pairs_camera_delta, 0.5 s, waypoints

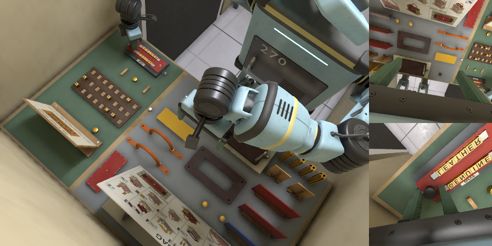R -211 -326 1259, -8 37 92, 39 87 -31, 34. L 41 18 768, -9 36 93, -77 -62 17, 110. Base. Camera 1115, 9 -36 -93

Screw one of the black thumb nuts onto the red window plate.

R: position x=+0 y=-1 z=+0 rotation rx=+0.0 ry=-0.1 rz=+0.0 grip=-34 | L: position x=+0 y=+0 z=+0
